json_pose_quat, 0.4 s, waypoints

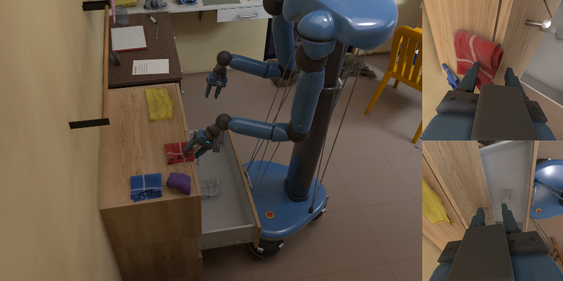R 353 -250 853, 27 0 -96, -96 -1 -27, 40. L 506 88 799, 67 0 -75, -75 0 -67, 60. Base. Camera 643 1333 2124, -13 -70 -71, -98 17 1
{"right": {"position": [0.353, -0.250, 0.853], "rotation": [0.099, -0.703, 0.698, -0.097], "gripper": 0.040}, "left": {"position": [0.506, 0.088, 0.799], "rotation": [0.253, -0.662, 0.659, -0.251], "gripper": 0.060}, "base": [0.000, 0.000, 0.000]}

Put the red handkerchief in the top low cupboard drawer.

{"right": {"rotation": [0.099, -0.702, 0.698, -0.098]}, "left": {"position": [0.505, 0.089, 0.789], "rotation": [0.270, -0.656, 0.653, -0.267]}}
